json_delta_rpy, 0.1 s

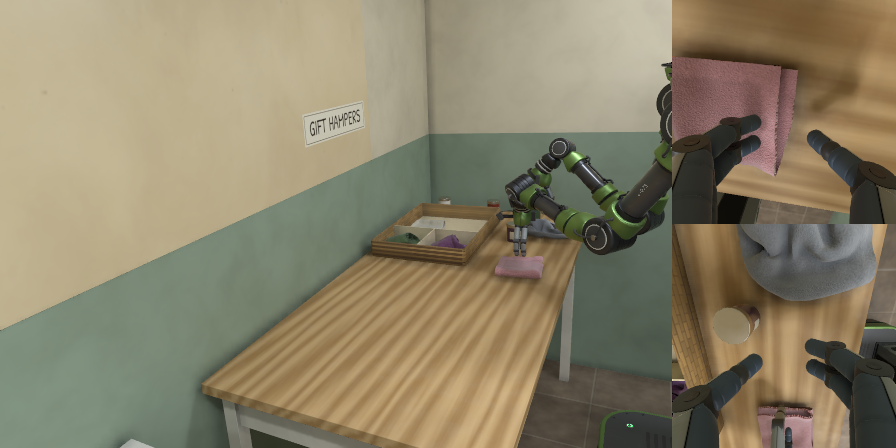R 504 -390 918, 5 1 -100, -100 -7 -5, 42, tips 0 -30 145, 12 29 147, -12 29 147. L 517 -183 832, 0 5 -100, 5 -100 -5, 46, tips 0 32 145, 12 -31 147, -12 -31 147. Base. Camera 215 1605 1500, 47 -83 -29, -88 -47 -8

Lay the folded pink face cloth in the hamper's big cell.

{"right": {"grip": 0.33}, "left": {"position": {"x": -0.2, "y": 0.3, "z": 2.4}, "thumb": {"thumb_x": 0.0, "thumb_y": -1.0, "thumb_z": 0.0}, "index": {"index_x": 0.0, "index_y": 1.0, "index_z": -0.1}}}
